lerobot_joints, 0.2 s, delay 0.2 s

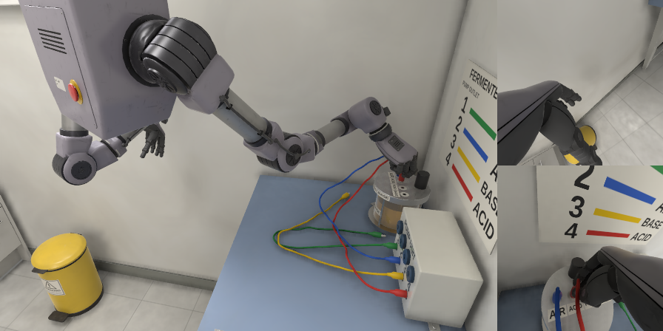R joints 36 6 56 -34 -79 102, 637 -439 182, 32 -3 -95, -10 -100 0, 2, tips 15 40 124, 21 56 125, 5 58 126, -11 40 64, -27 38 58. L joints -24 -3 136 -19 -105 16, 211 306 154, -47 -2 -88, -78 -47 42, 96, tips 15 12 123, 26 -105 124, 5 -106 125, -16 -106 122, -40 -102 103. Torso joints 574. Base. Camera -289 -712 713, 61 62 -50, 70 -72 -4
{"right_j1.pos": 36.2, "right_j2.pos": 5.8, "right_j3.pos": 56.5, "right_j4.pos": -34.0, "right_j5.pos": -79.1, "right_j6.pos": 101.6, "right_grip.pos": 2, "right_thumb_x.pos": 14.8, "right_thumb_y.pos": 39.7, "right_thumb_z.pos": 124.1, "right_index_x.pos": 21.2, "right_index_y.pos": 55.9, "right_index_z.pos": 124.9, "right_middle_x.pos": 5.0, "right_middle_y.pos": 58.0, "right_middle_z.pos": 125.6, "right_ring_x.pos": -11.3, "right_ring_y.pos": 40.0, "right_ring_z.pos": 64.2, "right_little_x.pos": -27.1, "right_little_y.pos": 37.5, "right_little_z.pos": 57.8, "left_j1.pos": -24.1, "left_j2.pos": -3.4, "left_j3.pos": 136.1, "left_j4.pos": -19.3, "left_j5.pos": -105.3, "left_j6.pos": 16.3, "left_grip.pos": 100, "left_thumb_x.pos": 15.0, "left_thumb_y.pos": 12.0, "left_thumb_z.pos": 123.1, "left_index_x.pos": 25.9, "left_index_y.pos": -105.4, "left_index_z.pos": 124.4, "left_middle_x.pos": 5.0, "left_middle_y.pos": -106.2, "left_middle_z.pos": 125.3, "left_ring_x.pos": -16.1, "left_ring_y.pos": -106.3, "left_ring_z.pos": 121.7, "left_little_x.pos": -39.7, "left_little_y.pos": -102.0, "left_little_z.pos": 103.2, "t1.pos": 573.5, "forward.pos": 0.0, "left.pos": 0.0, "turn_left.pos": 0.0}

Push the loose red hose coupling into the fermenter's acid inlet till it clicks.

{"right_j1.pos": 34.5, "right_j2.pos": 5.1, "right_j3.pos": 55.0, "right_j4.pos": -34.5, "right_j5.pos": -77.0, "right_j6.pos": 103.6, "right_grip.pos": 0, "right_thumb_x.pos": 18.8, "right_thumb_y.pos": 69.6, "right_thumb_z.pos": 109.4, "right_index_x.pos": 20.2, "right_index_y.pos": 41.7, "right_index_z.pos": 118.3, "right_middle_x.pos": 5.0, "right_middle_y.pos": 41.8, "right_middle_z.pos": 117.5, "right_ring_x.pos": -11.4, "right_ring_y.pos": 40.0, "right_ring_z.pos": 60.0, "right_little_x.pos": -27.0, "right_little_y.pos": 37.3, "right_little_z.pos": 54.2, "left_j1.pos": -24.5, "left_j2.pos": -3.0, "left_j3.pos": 136.4, "left_j4.pos": -19.0, "left_j5.pos": -105.4, "left_j6.pos": 16.6, "left_grip.pos": 100, "left_thumb_x.pos": 15.0, "left_thumb_y.pos": 11.9, "left_thumb_z.pos": 123.1, "left_index_x.pos": 25.9, "left_index_y.pos": -105.4, "left_index_z.pos": 124.4, "left_middle_x.pos": 5.0, "left_middle_y.pos": -106.2, "left_middle_z.pos": 125.3, "left_ring_x.pos": -16.1, "left_ring_y.pos": -106.3, "left_ring_z.pos": 121.7, "left_little_x.pos": -39.7, "left_little_y.pos": -102.0, "left_little_z.pos": 103.2, "t1.pos": 572.9, "forward.pos": 0.0, "left.pos": -0.1, "turn_left.pos": 0.0}
